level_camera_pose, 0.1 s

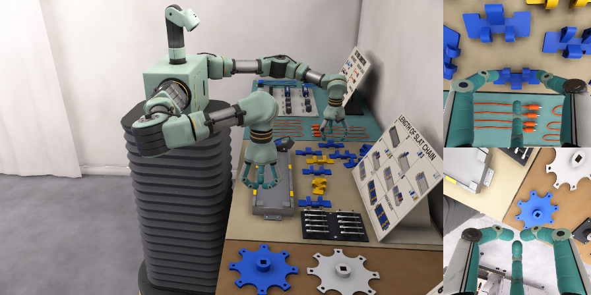R 87 591 908, 0 100 0, -13 0 -99, 12, tips 0 -14 133, 12 7 133, -12 7 133. L 471 757 1562, 0 100 0, -91 0 -42, 72, tips 0 44 147, 38 -22 147, -38 -22 147. Base. Camera 807, -2 45 89, 100 4 0
R522648477500600500487500401012t500500500i500500500m500500500 L618689641500600500409500458072t500500500i500500500m500500500 B500500500

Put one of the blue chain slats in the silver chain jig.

L618693640500600500409500458072t500500501
